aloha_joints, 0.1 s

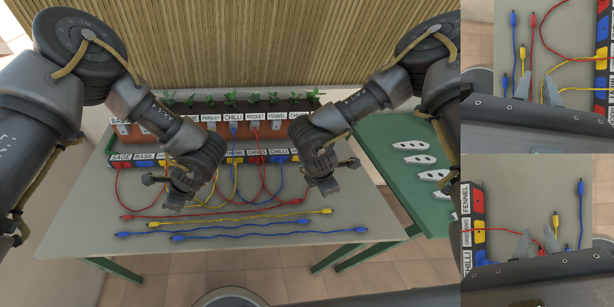R joints 106 22 -138 125 -75 -12 91, 432 -346 107, 11 -46 -88, -99 -14 -5, 25. L joints 107 -9 -131 115 -72 4 104, 427 150 112, 15 46 -88, 97 -23 5, 25. Torso joints 755. Base. Camera 128 -8 648, 66 -6 -75, -10 -100 0
[1.873, -0.155, -2.281, 2.013, -1.261, 0.062, 1.819, 0.23, 1.858, 0.377, -2.409, 2.179, -1.317, -0.216, 1.591, 0.23, 0.755, 0.000, 0.000, 0.000]

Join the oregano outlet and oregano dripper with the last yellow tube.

[1.808, -0.094, -2.318, 2.023, -1.249, 0.069, 1.912, 0.23, 1.799, 0.356, -2.404, 2.165, -1.319, -0.155, 1.731, 0.23, 0.754, 0.000, 0.000, 0.000]
